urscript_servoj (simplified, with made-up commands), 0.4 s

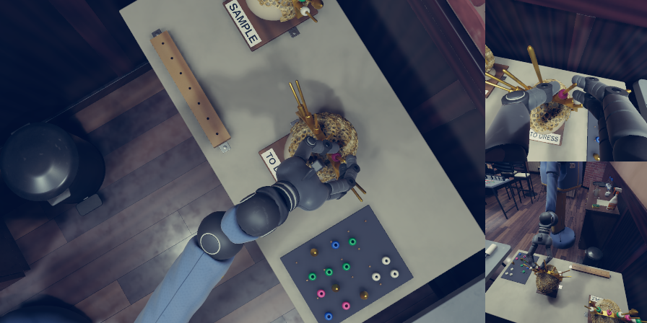R joints 16 24 36 97 22 -74 80, 696 -942 276, 44 -64 -63, -80 -60 6, 21, tips 0 -22 176, 15 19 177, -15 23 178. Torso joints 786. Base. Camera 575 -757 1520, 9 1 -100, -2 -100 -1
servoj([0.2845, 0.4110, 0.6215, 1.6997, 0.3863, -1.2902, 1.3979])
rq_move(220)
set_thumb([0.000, -0.022, 0.176])
set_index([0.015, 0.019, 0.177])
set_middle([-0.015, 0.023, 0.178])
set_torso([0.786])
set_base([0.000, 0.000, 0.0000])

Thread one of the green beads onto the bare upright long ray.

servoj([0.2646, 0.4041, 0.6317, 1.7358, 0.3901, -1.3081, 1.3923])
set_index([0.015, 0.019, 0.178])
set_middle([-0.015, 0.021, 0.178])
set_base([0.000, 0.000, 0.0002])
